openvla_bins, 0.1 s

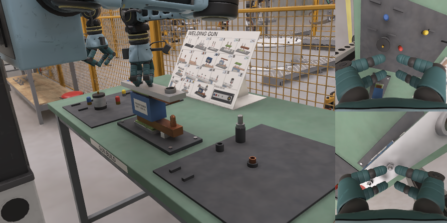R -70 -74 929, 9 94 34, -8 34 -94, 12, tips 19 -14 109, 19 14 109, -19 14 109, -19 -14 109. L -270 -177 1222, 9 94 34, 64 -31 70, 18, tips 19 17 109, 19 -17 109, -19 -16 109, -19 17 109. Base. Camera 381, -9 -94 -33

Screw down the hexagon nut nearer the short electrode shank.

130 129 125 124 85 113 28 128 128 128 128 128 128 128 128 128 128 128 128 128 128 128 128 128 128 40 128 128 128 128 128 128 128 128 128 128 128 128 128 128 128
